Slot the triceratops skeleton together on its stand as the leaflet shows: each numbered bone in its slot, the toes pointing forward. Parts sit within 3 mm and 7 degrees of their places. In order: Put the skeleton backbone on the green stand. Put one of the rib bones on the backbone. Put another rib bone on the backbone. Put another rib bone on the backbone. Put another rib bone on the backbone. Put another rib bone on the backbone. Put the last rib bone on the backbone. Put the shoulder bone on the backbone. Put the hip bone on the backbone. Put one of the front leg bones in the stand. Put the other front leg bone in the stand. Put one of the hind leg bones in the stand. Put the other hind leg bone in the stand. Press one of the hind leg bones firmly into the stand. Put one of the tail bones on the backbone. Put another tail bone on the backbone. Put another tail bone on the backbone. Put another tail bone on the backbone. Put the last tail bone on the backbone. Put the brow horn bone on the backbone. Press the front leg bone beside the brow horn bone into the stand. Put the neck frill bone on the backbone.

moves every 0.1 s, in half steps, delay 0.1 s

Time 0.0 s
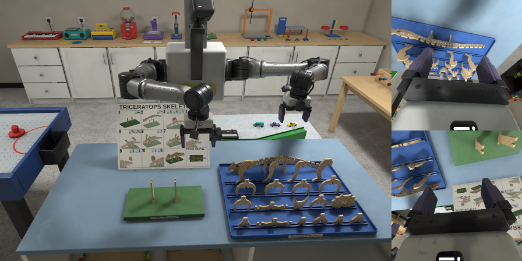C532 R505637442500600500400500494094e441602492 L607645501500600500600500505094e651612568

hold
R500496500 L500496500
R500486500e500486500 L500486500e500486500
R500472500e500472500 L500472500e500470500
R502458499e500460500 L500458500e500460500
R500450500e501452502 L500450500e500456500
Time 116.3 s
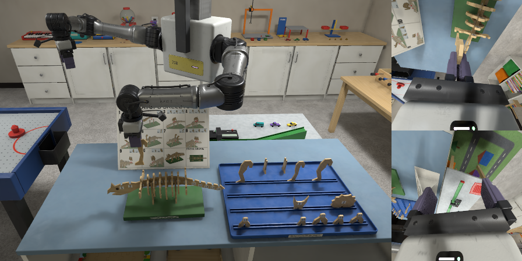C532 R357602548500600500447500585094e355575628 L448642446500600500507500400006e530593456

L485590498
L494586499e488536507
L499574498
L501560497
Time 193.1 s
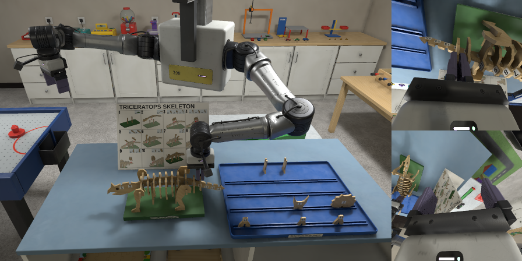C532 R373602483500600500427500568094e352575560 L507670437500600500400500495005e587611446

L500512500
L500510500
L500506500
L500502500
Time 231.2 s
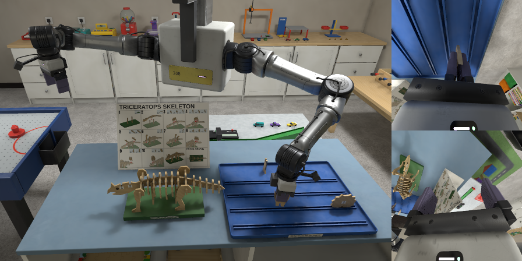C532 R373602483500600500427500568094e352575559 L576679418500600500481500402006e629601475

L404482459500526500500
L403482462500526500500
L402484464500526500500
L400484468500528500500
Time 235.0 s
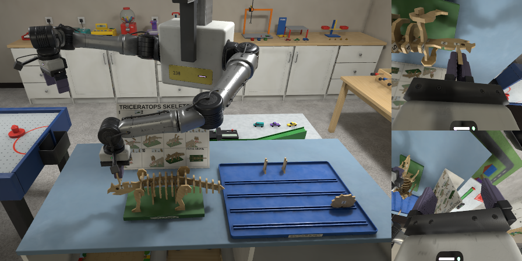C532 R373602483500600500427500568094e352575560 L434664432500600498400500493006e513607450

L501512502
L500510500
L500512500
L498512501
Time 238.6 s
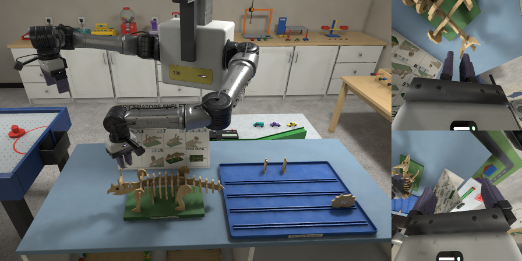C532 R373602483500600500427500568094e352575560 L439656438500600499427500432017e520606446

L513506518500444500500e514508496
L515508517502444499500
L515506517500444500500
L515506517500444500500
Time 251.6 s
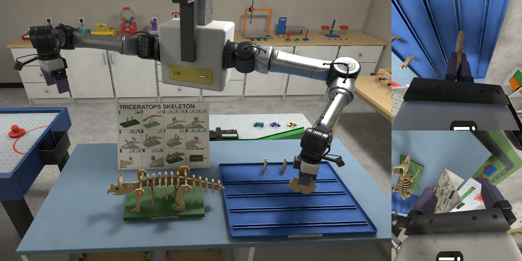C532 R373602483500600500427500568094e352574560 L597670430500600500470500405006e640591492

L395478502500522500500
L394476500500522500500
L394478500501524502500
L394478500501524502500
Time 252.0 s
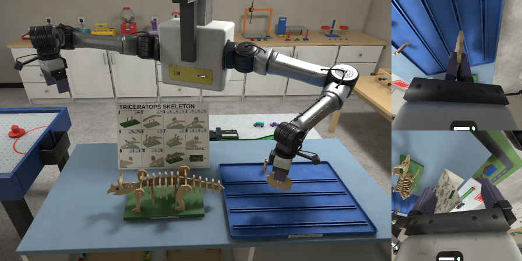C532 R373602483500600500427500568094e352574560 L575665431501600500454500411006e634595482

L395478502500522500500
L395478502500522500500
L394476500500524500500
L394476500501524502500e431510435
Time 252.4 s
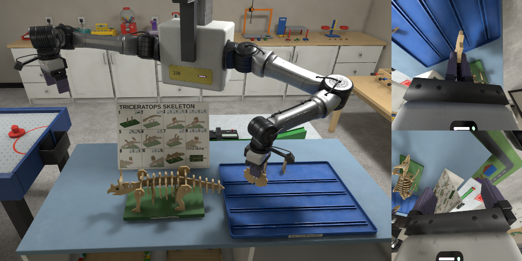C532 R373602483500600500427500568094e352574560 L554660431501600500440500420006e624600469

L394478500501524502500
L394478500500522500500
L393478503500524500500
L402480502500522500500
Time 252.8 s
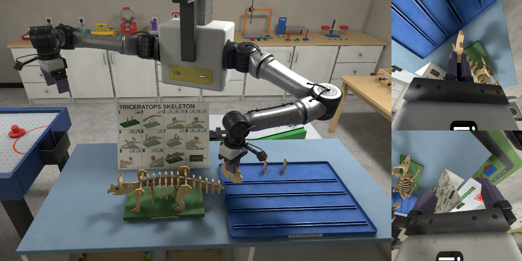C532 R373602483500600500427500568094e352574560 L532655431500600500428500431006e609602456

L439486500498514501500
L477494500
L500500500
hold
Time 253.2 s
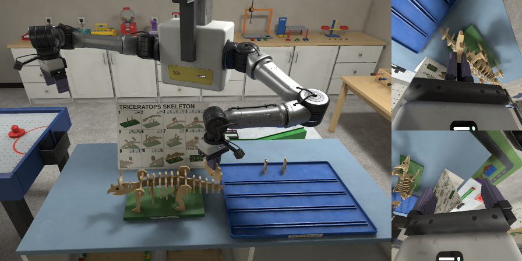C532 R373602483500600500427500568094e352574560 L518652431500600499421500439006e598603449

hold
hold
L460490499502510499500
L416482501502518499500
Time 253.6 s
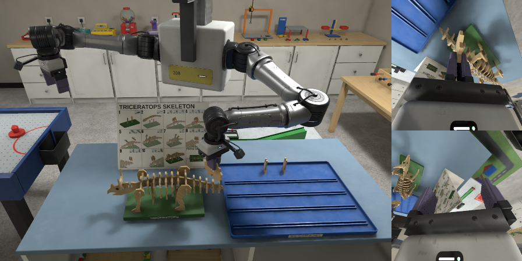C532 R373602483500600500427500568094e352574560 L518653431500600499421499439006e598603449

L390476501500524500500
L390476501498524501500e401492465
L397478501498522501500e399486471
L395478502500522500500
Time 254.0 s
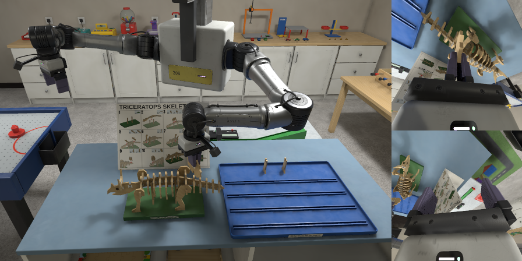C532 R373602483500600500427500568094e352574560 L499648432500600500412500452006e580603442

L392478501500524500500
L392476501500524500500
L395476502498522501500
L397478501498522501500
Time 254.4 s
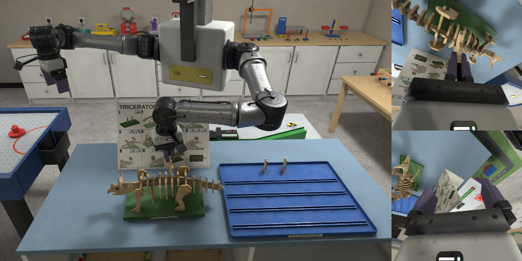C532 R373602483500600500427500568094e352574560 L477644432501600500406501467006e558601438

L398480500498522501500
L402488502500522500500
L411504501500520500500
L425524500498516501500
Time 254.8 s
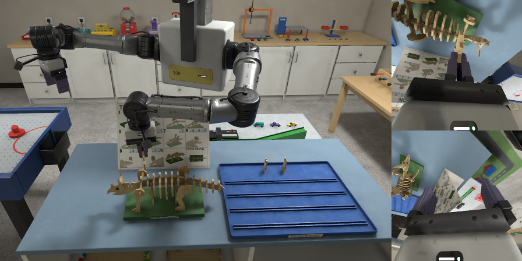C532 R373602483500600500427500568094e352574560 L456640432501600500402501482006e536598440

L445548499499512503500e445516518
L462566500499508503500
L481568500498504501500
L493560500
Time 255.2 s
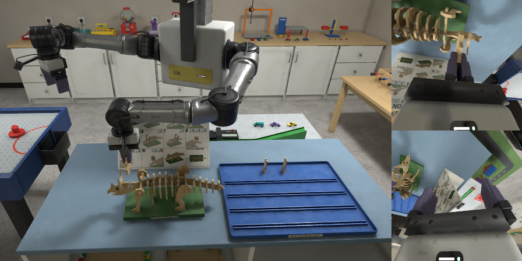C532 R373602483500600500427500568094e352574560 L443648432500600500400500492006e524601444

L500542500500502500500
L502528499
L500514500
L500506500
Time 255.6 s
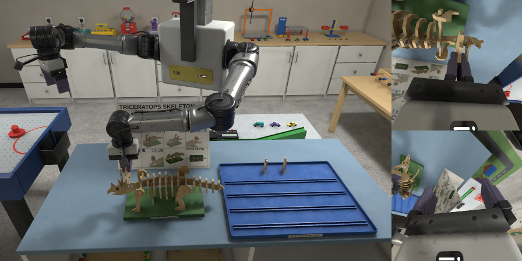C532 R373602483500600500427500568094e352574560 L442658432500600499400500493006e522606445

hold
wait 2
L500502500
L500508500
L500512500
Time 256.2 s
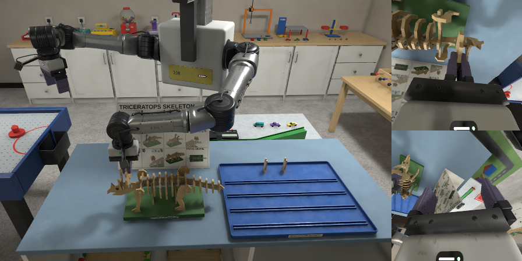C532 R373602483500600500427500568094e352574560 L442659432500600499400500493006e522607446

L500512500
L500510500
L500512500
L500512500
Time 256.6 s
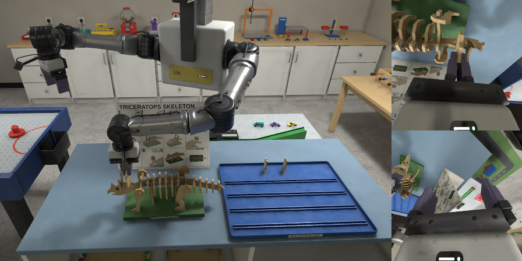C532 R373602483500600500427500568094e352574560 L442661432500600500400500493006e522608446

L500512500
L500512500
L500512500
L500512500
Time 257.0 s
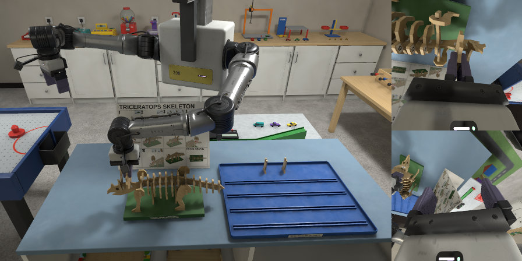C532 R373602483500600500427500568094e352574560 L442663432500600499400500493006e522609446

L500512500
L500510500
L500506500
hold
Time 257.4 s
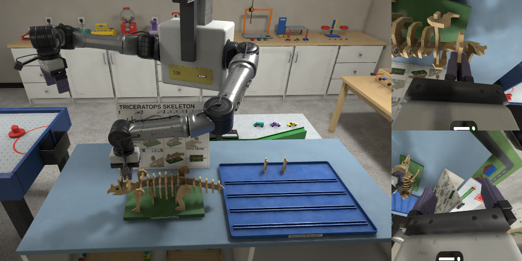C532 R373602483500600500427500568094e352574560 L442666432500600500400500493006e522611447

hold
hold
L500500500500500500510
L500500500500500500507
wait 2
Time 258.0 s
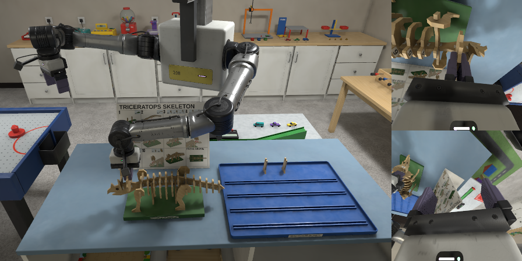C532 R373602483500600500427500568094e352574560 L442666432500600499400500493006e522611447

hold
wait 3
L500484500
L500464500
L501440497
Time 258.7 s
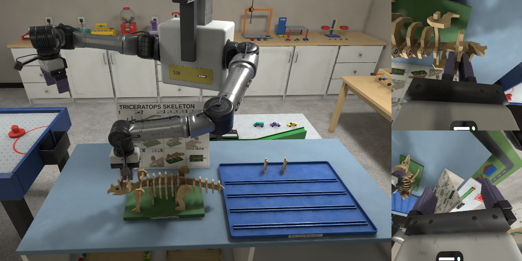C532 R373602483500600500427500568094e352574560 L442665433500600500400500493013e522610447

L503428501500498500500e506456487
L513418506500490500500
L527420514500478500540
L550440523500462500540
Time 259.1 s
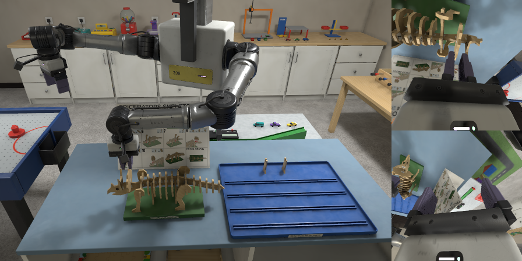C532 R373602483500600500427500568094e352574560 L443651433500600499400500490013e524602444

L567464531502450499540
L574478536502446499540
L573482537502446499540
L566484534502448499540
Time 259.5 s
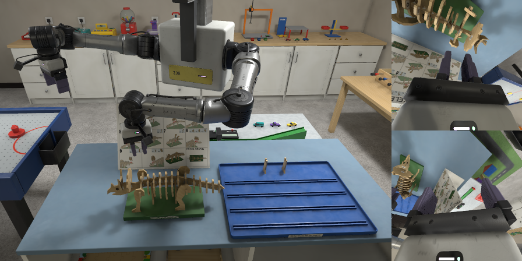C532 R373602483500600500427500568094e352574560 L455641439500600499408500460029e537600440

L560486528502454499540
L550488523502462499533
L540488520500470500500
L528492515500478500500
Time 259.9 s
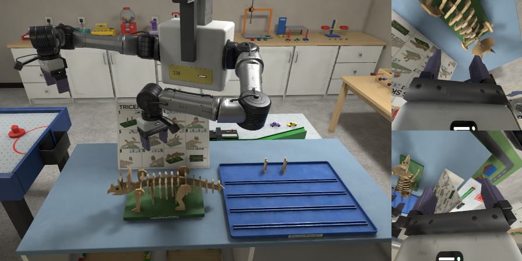C532 R373602483500600500427500568094e352574560 L467638445500600500426500432065e548601439

L518496510502486499500
L508500505502494499500
hold
hold
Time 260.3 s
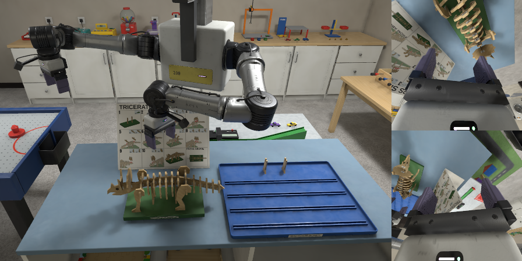C532 R373602483500600500427500568094e352574560 L472637447500600500434500424080e552601438

hold
hold
hold
hold
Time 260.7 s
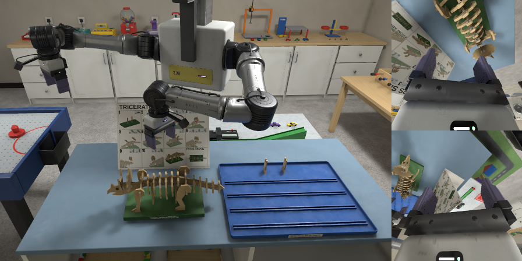C532 R373602483500600500427500568094e352574560 L472637447500600500434500425080e552601438

hold
hold
hold
hold
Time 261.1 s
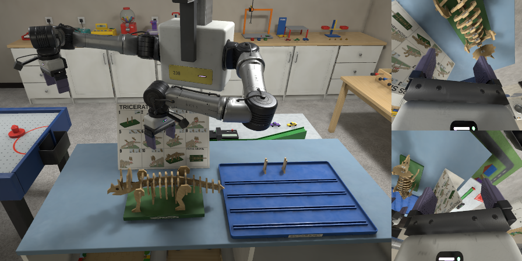C532 R373602483500600500427500568094e352574560 L472637447500600500434500425080e552601438

done
